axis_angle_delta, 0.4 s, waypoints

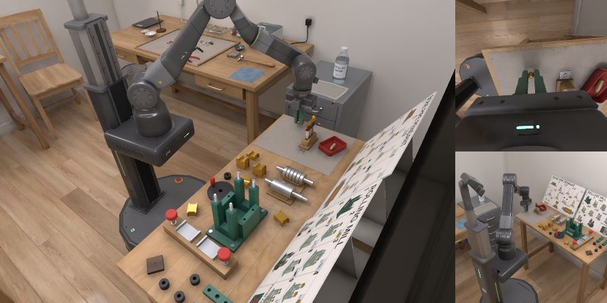R 597 260 32, 0 0 -100, 99 -15 0, 12. Base. Camera 900 -751 753, -42 64 -64, 87 49 -7

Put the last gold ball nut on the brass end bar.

position: 3.3 -5.0 9.8; rotation: 0.00 0.00 1.00 23.9; gripper: 0.0
base: 0.0 0.0 0.0
